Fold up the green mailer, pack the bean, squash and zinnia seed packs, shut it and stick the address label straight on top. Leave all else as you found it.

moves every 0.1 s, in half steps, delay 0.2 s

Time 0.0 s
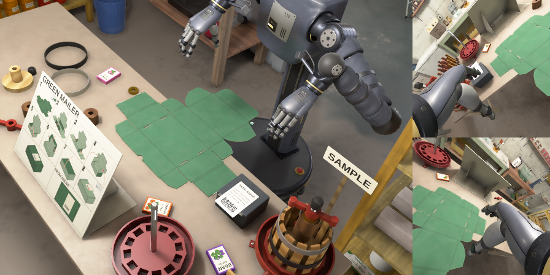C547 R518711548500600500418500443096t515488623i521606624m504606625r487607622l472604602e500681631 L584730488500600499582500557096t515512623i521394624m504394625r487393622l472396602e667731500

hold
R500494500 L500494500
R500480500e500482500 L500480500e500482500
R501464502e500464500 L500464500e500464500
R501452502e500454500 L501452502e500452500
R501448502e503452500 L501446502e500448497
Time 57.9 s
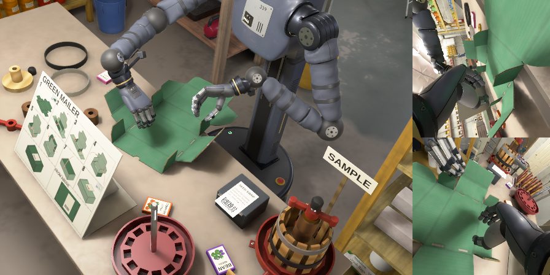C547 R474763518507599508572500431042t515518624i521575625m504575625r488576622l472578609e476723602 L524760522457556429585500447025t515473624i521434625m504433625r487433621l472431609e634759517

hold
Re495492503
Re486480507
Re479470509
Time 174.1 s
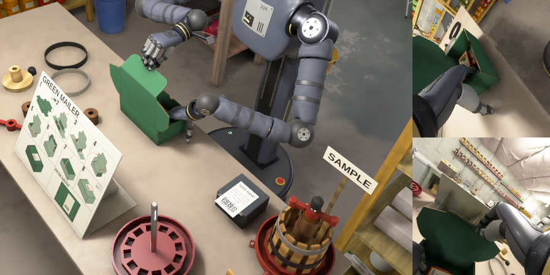C547 R479723534456580459441440446000t514539624i517552625m504553625r487551622l473549610e467724628 L505781521488598485568497427084t515503625i521404625m504404625r488404622l472403606e600747494

hold
hold
R497502497500500500500
hold
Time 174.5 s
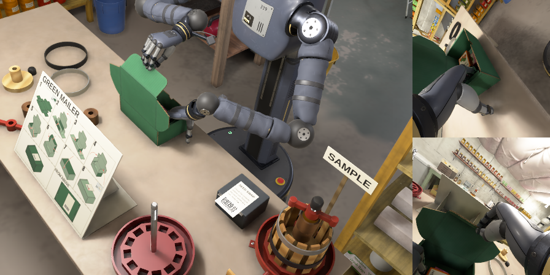C547 R479722534455580459442439446000t514539624i517552625m504553625r487551622l473549610e467724628 L504781521488598485568497427084t515503625i521404625m504404625r488404622l472403606e600747494

hold
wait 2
Rt502518493i502490496m500496498r500498500
Rt500502500i500499500m500499500r500499500
Rt500499500i500501500m500501500r500501500l500502500
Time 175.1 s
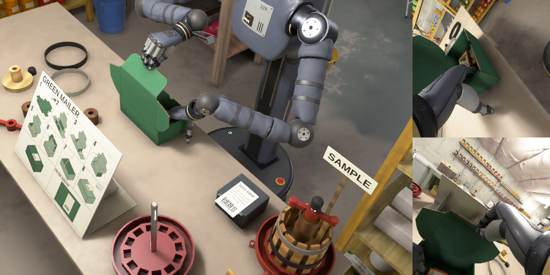C547 R479722534455579459442439446000t514540624i517552625m504553625r487552622l473549610e467724628 L504781521488598485568497427084t515503625i521404625m504404625r488404622l472403606e600747494

Rt500498500i499503500m500503500r500504500l500503500
Rt500498499i499504500m500504500r500503499l500504500
Rt501494499i499509500m500508500r500510500l500511501 Li502506502
Rt501494500i502509500m500508500r501507499l500512500
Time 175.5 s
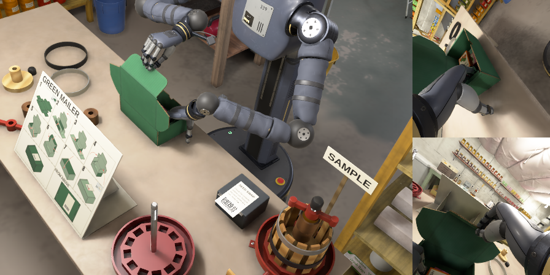C547 R479722534455579459442439446003t514536625i517554625m504554625r487554622l473552610e467724628 L504781521488598485568497427084t515503625i521404625m504404625r488404622l472403606e600747494

Rt501496500i502506500r501508500l500511500
Ri503502500l500505499
Ri503500500r500502500
R505492510504502495500t500494500i502506500m500506500r500506500l500507499
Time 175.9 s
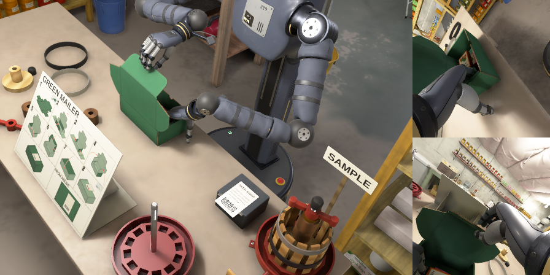C547 R479722534455580459442439446017t515531624i518563625m504563625r488562622l473564610e467724628 L504781521488598485568497427083t515503625i521404626m504404625r488404622l472403606e600747494

R524470531508502488500r500506500 Li502506500
R523456538506500481500l500505500
R498456530505498473500
R469462524503498466500
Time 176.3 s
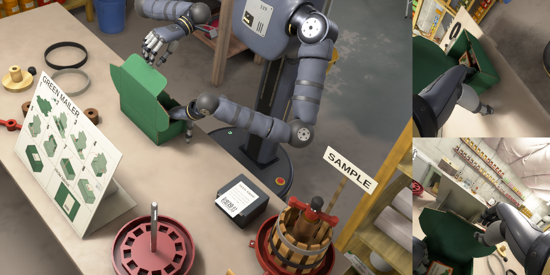C547 R483718538460583462438444445027t515526624i520568625m504568625r488569622l473571609e467723627 L504781521488598485568497427083t515503625i521404626m504404625r488404622l472403606e600747494

R451472526500496463500i501500500e488486551
R439482532500496463500e488490569
R432492536497494463500
R428504538494494464500
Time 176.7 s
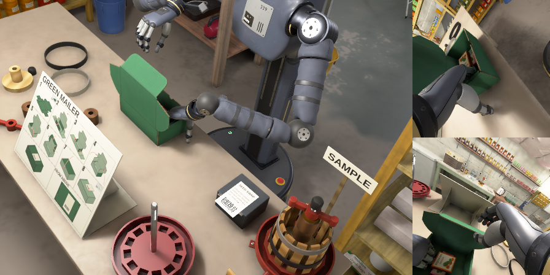C547 R477711545483591462428462442028t514525624i521569625m504569625r488569622l473571609e464720632 L504781521488598485568497427084t515503625i521404625m504404625r488404622l472403606e600747494

R425516538493494465500
R422526539490494465500
R419534536490492465500
R417544532489492467500
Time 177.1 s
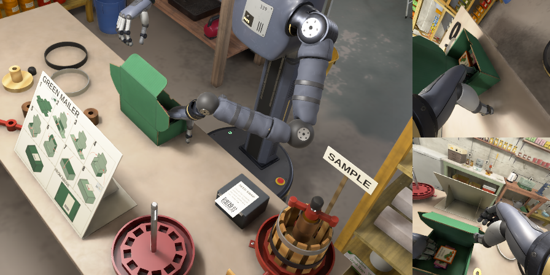C547 R463712553509590458423480440029t514525624i521568625m504569625r488570622l473571609e465721650 L504781521488598485568497427083t515503625i521404625m504404625r488404622l472403606e600747494

R420554526486492467500
R423562519485492469500
R428570510485492469500 Li503506502
R444560504487494475500
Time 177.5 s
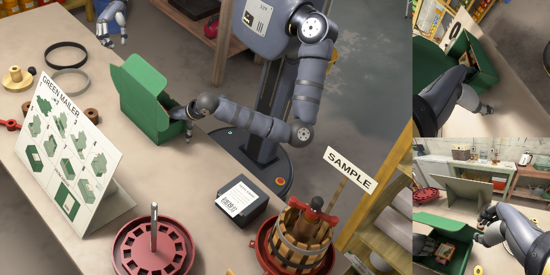C547 R446721560534581451423494436029t514525624i521568625m504569625r488570622l473571609e470725664 L504781521488598485568497427083t515503625i521404625m504404625r488404622l472403606e600747494

R472534499493498486500
R491510498
L505524497
hold
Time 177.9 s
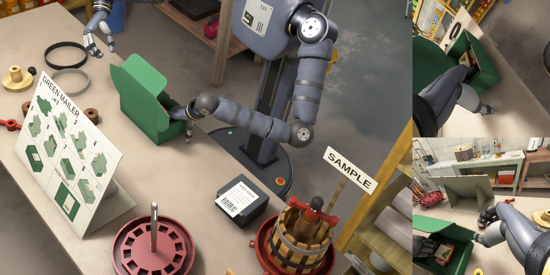C547 R438730561547570447425500434029t514525624i521568625m504569625r488570622l473571609e473730665 L504781521488598485568497427083t515503625i521405626m504404625r488404622l472403606e600747494

Li502506501
hold
R500502497
Li502505500
hold
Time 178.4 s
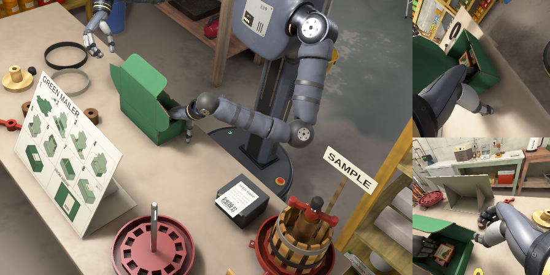C547 R438730561547571447425500434029t514525624i521568625m504569625r488570622l473571609e473730665 L504781521488598485568497427083t515503625i521404626m504404625r488404622l472403606e600747494

hold
hold
R509518487t501503500i500498500m500497500r500496500l500497500
R521534476i500499500m501499500l500496500
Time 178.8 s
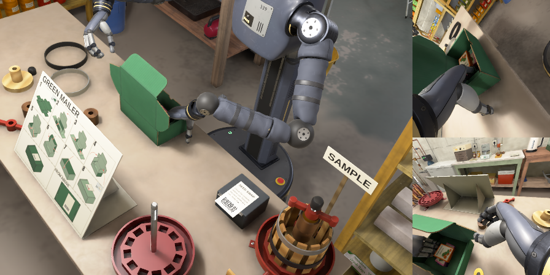C547 R438730561547571447425500434029t514525624i521568625m504569625r488570622l473571609e473730665 L504781521488598485568497427084t515503625i521404625m504404625r488404622l472403606e600747494

R528540471t501513497i499494499m501497499
R525536474t500502500i500499500m500499500 Li502506502
R514524483t501511497i500494499m500496499
Rt500495502i500500501m500499501
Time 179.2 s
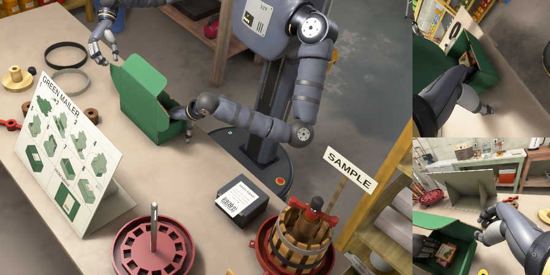C547 R443737556547571447425500434018t515533623i521565625m504567625r488566622l473568609e474733664 L504781521488598485568497427084t515503625i521404625m504404625r488404622l472403606e600747494

Rt500503500i500498500m500499500
Rt499496502i500500501m500498501r500497500l500497500
Rt500502501i500496500m500495500r500495500l500495500
Rt500502501i500496500r500495500l500495500
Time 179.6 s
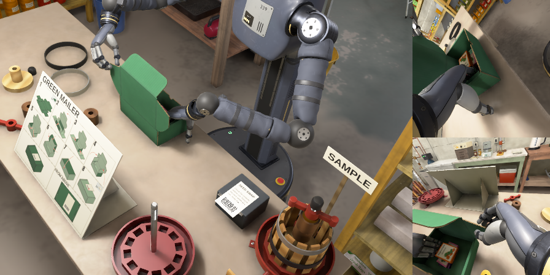C547 R444738555547571447425500434016t515533624i521563625m504565625r488566622l473567609e475734663 L504781521488598485568497427083t515503625i521404626m504404625r488404622l472403606e600747494

Rt500504500i500495500m500495500r500495500l500495500
Rt500505500i500495500m500495500r500495500l500495500
Rt500505500i500495500m500495500r500495500l500495500
Rt500504500i500494500m500494500r500495500l500495500 Li501505501
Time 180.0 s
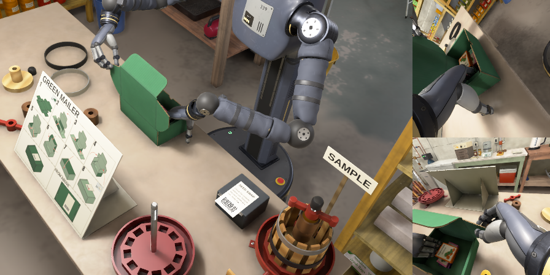C547 R444738555547571447425500434008t515536625i521559626m504559625r488559622l473561609e475734663 L504781521488598485568497427083t515503625i521404626m504404625r488404622l472403606e600747494

Rt500505500i500494500m500495500r500495500l500495500
Rt500506498i500497499m500499499r500494500l500494500
Rt501518493i499492496m500497497l500496500
Rt503528486i499487493m500494496 Li502505500
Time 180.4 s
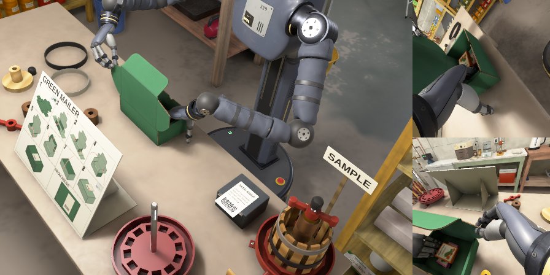C547 R444738555547571447425500434000t515539625i521554626m504554626r488553622l473555609e475734663 L504781521488598485568497427083t515503625i521404626m504404625r488404622l472403606e600747494

Rt504530484i498484492m500492495r501495498
Rt503529485i498483492m501491496l500499500
R498502499t503528486
R502504504500510500500i503482492
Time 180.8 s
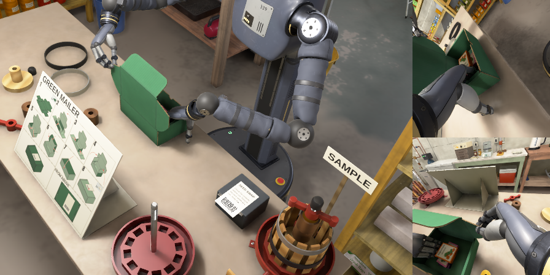C547 R444738555547571447425500434000t516542624i519555625m503554625r488550622l473552609e475734663 L504781521488598485568497427084t515503625i521404625m504404625r488404622l472403606e600747494

R508504509500522500500 Li502506502
R514504512501530498500
R516504512501532498500
R513504509498530499500
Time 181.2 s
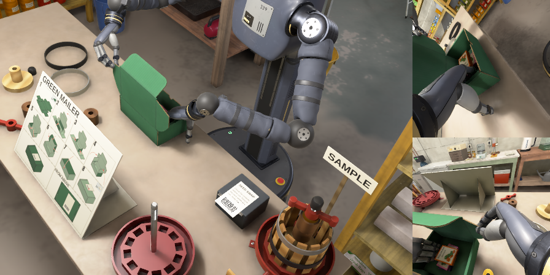C547 R446738556540571442419499442000t515542624i516554625m504554625r488550622l473551609e476735666 L505781521488598485568497427084t515503625i521404625m504404625r488404622l472403606e600747494

R512502505498524499500
R510502503501522498500
R511502502501522498500 Li503506501
R513502500500522497500
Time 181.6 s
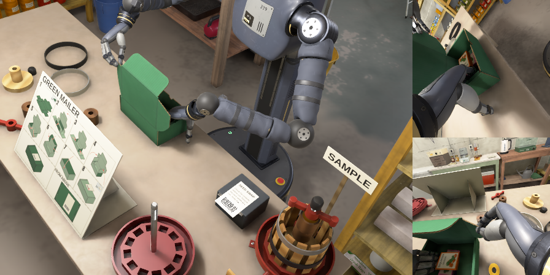C547 R449738558528571435408499460000t515542624i517554625m505554625r488550622l473551609e480737670 L504781521488598485568497427084t515503625i521404625m504404625r488404622l472403606e600747494

R513502500500522497500
R514502499501522498500
R515502497500522500500
R515502497500522500500
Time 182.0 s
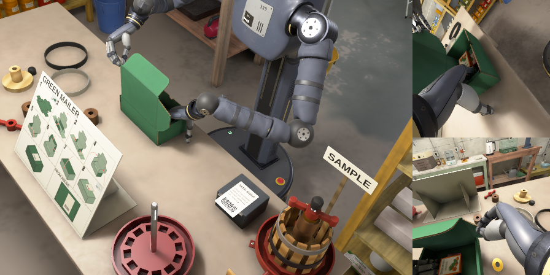C547 R451739559517571431403499476000t515542624i517554625m505554625r488550622l473551609e482741669 L504781521488598485568497427083t515503625i521405625m504404625r488404622l472403606e600747494

R517502496500522497500
R515502495500522497500 Li502505501
R515502495501520498500
R518502492500512500500t502528486i503482492
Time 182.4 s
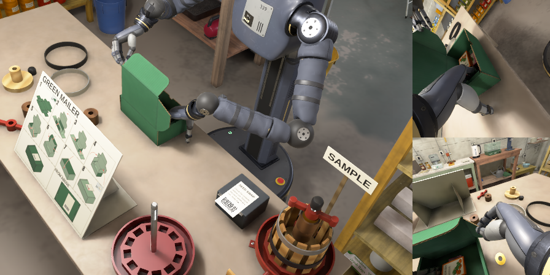C547 R454739559505570429400500493000t515542624i517554625m505554625r488550622l473551609e485746665 L504781521488598485568497427083t515503625i521405625m504404625r488404622l472403606e600747494

R520500489500504500500t502523489i503484493m500494497r500497499
R523500485t500509497i502494498m500498499r500499500
R523502485t500499500i499500500m500501500r500502501l500501500e499502486
R530506489t499498500i497500499m500503500r500504501l500502500 Li502504501
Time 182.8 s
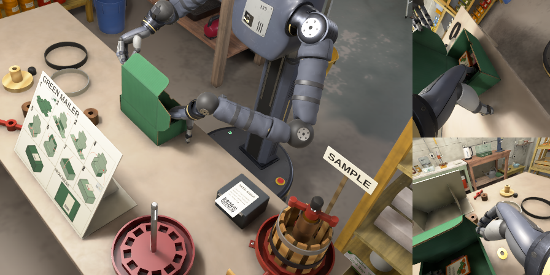C547 R457739558498571429400499502000t516542624i519555625m504553625r488548621l473551609e487749660 L504781521488598485568497427083t515503625i521405625m504404625r488404622l472403606e600747494

R536508494t499501499i499498499m500501500r500502500l500501500
R535510490t499500499i500499499m500502500r500502500l500502500
R530510481t499495499i500502499m500505500r500507500l499506500
R522508474t498488499i502509499m500510500r500517501l500514500
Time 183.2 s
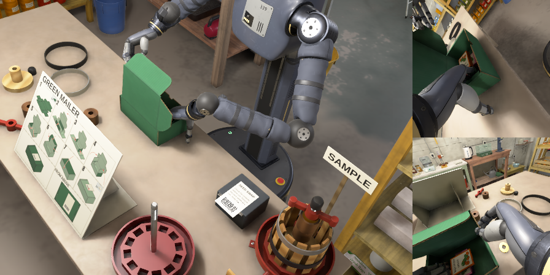C547 R464739557498570429400499502004t516539624i516559626m504555625r488550622l473552609e488750658 L504781521488598485568497427083t515503625i521404625m504404625r488404622l472403606e600747494

R518508470t497488500m500508500r500514500l500512500
R510510469t497489500i504506499r500508500 Li502504501
R504510474501496498500t499495500i504503499m500504500r500505499l500507500
R482506506501486498500t500498500i504503499m500504500r500504500l500506500
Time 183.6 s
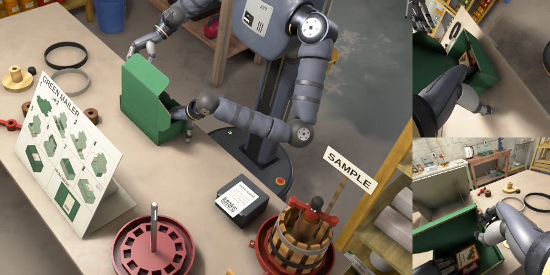C547 R468740552499570429400499501025t515527624i518569625m504565625r488565622l473565609e490753653 L504781521488598485568497427083t515503625i521404625m504404625r488404622l472403606e600747494

R458502540501474498500t501497501i504505500m500506501r500506500l500508500e477458591
R450500549498468499500t501495500i503507500m500507500r500507500l500507500e476444608
R456502539497466500500t501496500i501505501m500505500
R461506527497466500500i498500501
